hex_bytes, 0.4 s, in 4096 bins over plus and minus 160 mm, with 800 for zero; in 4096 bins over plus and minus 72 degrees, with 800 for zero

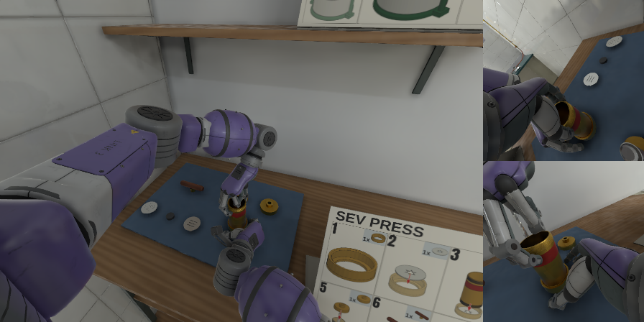R -5 548 386, -37 65 66, 88 0 48, 54, tips 15 -1 125, 15 94 125, 6 43 74, -10 40 66. L -17 468 408, 8 99 -10, 73 1 68, 48, tips 13 -14 124, 24 -76 125, 6 -78 125, -11 -43 56. Base. Camera 574, 0 59 80, 100 0 0

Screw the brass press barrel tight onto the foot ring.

86680484F80680C7F27878028098018007FD80480080080680180080A80080080080080080075C7D196383F815752817801738835800800800800800800
